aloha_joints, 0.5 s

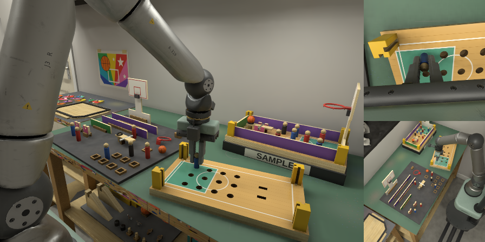R joints -1 15 -15 117 5 48 -31, 456 -93 899, 0 0 -100, 23 -97 0, 15. Torso joints 427. Base. Camera -36 -403 1221, 76 56 -33, 60 -80 1
[-0.011, 0.264, -0.263, 2.048, 0.093, 0.836, -0.537, 0.13, 0.427, 0.000, 0.000, 0.000]

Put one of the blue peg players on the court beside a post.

[-0.025, 0.273, -0.279, 2.051, 0.102, 0.828, -0.546, 0.29, 0.428, 0.000, 0.000, 0.000]
